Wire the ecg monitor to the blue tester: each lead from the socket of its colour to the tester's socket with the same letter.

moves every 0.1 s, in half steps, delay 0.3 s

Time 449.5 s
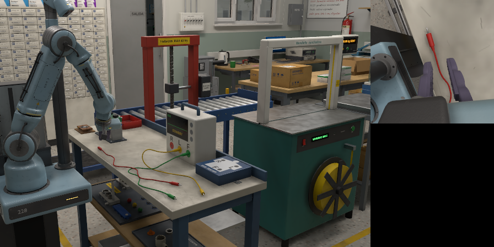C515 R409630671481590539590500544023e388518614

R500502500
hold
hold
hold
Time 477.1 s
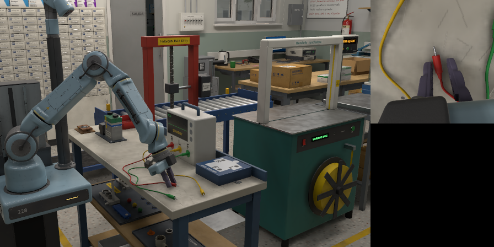C515 R492645579539590479452500412022e421542619

hold
hold
hold
hold
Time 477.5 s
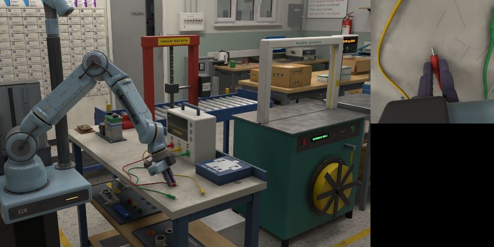C515 R491645578539590478452499412011e421542619

hold
R503490504504504501500
R503474504508506501500
R503460506519514503500
R505454507529522505500e492492503
R517450517540532507500e500498498
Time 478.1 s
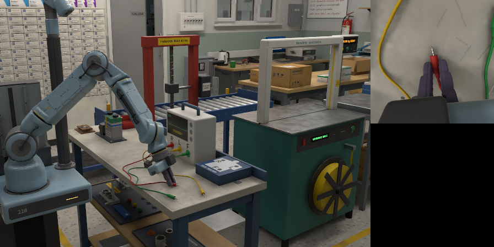C515 R491644579538590479451500413010e421542620

R529448525548538510500
R540454531553540511500
R549462538555542510500
R556470543557542510500
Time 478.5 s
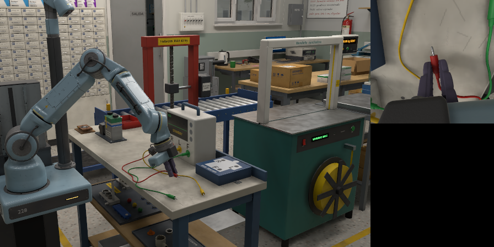C515 R493635581533594492437516424010e419540620

R558476542557542510500
R560484542554542509500
R563486544554542509500
R565488543556542508500e535542480
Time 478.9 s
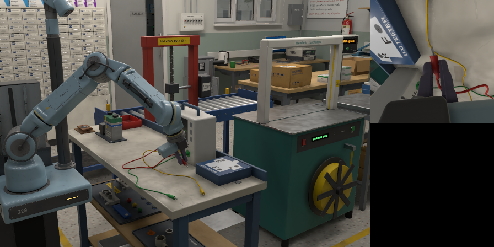C515 R503626589528594521416535458010e424544614

R562490542554542509500
R565490543555544510500
R566490539554544509500
R566492539554542509500
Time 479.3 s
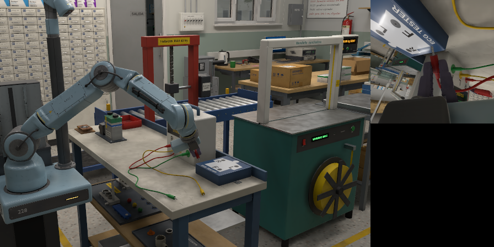C515 R517622598533581548407537502010e432552609

R564494537552540509500
R554498531546536508500
R545502524538530505500
R531508517523520502500
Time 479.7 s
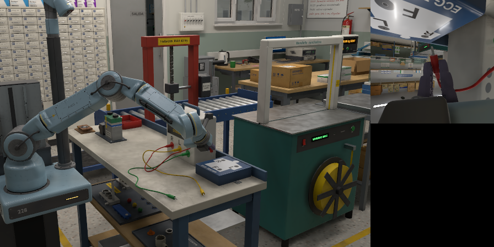C515 R529620606545564563411523539010e437560606

R520514511513512502500
R509510506
hold
hold
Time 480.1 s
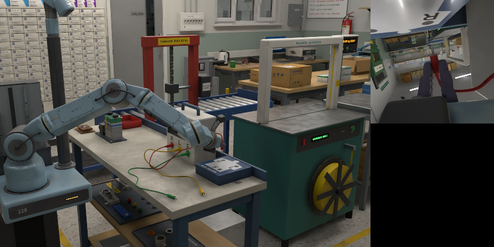C515 R541621613558545568424502565010e441566606

R500506500
R498514498
R498520498e505512505
R498522498498500500500
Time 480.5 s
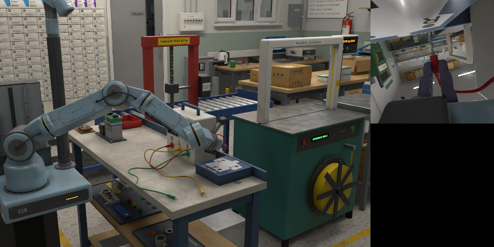C515 R542622614560543567425500567010e441567607

R500522502
R500516500
hold
hold
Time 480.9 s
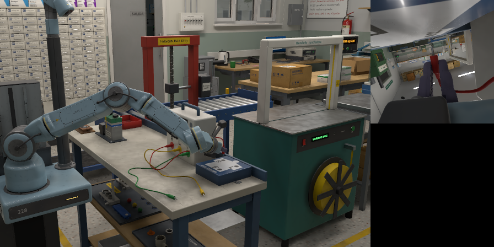C515 R542626614560544567425500566010e442569608

hold
R500504500
R500508500
R500510500
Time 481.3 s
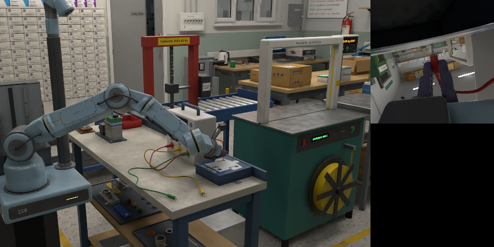C515 R542628614560544567425500567010e442570607

R500512500
R500512498
R500500500500500500500
R500494498
